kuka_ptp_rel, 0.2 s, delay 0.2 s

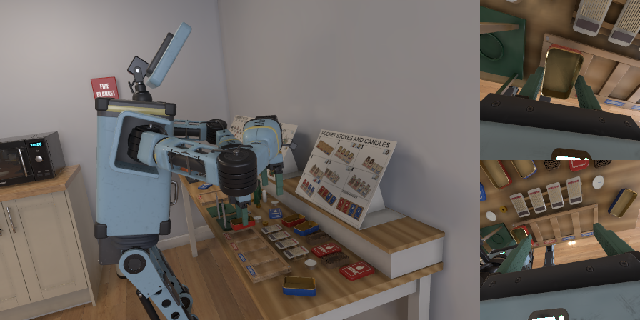R joints 80 57 -63 118 84 -103 58, 398 -281 1042, 0 -1 -100, 0 -100 1, 110. L joints 94 -9 -112 86 84 -69 99, 330 -114 873, -1 0 -100, 3 -100 0, 55. Torso joints 502. Base. Camera 2 -1222 1386, 29 93 -23, 94 -32 -10

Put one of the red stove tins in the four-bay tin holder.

R: PTP_REL {A1 0.10, A2 0.06, A3 0.08, A4 0.08, A5 0.06, A6 -0.05, A7 0.03}
L: PTP_REL {A1 -0.57, A2 -0.50, A3 -0.96, A4 -0.38, A5 -0.56, A6 0.86, A7 -0.30}
L: GRIP(47.1)
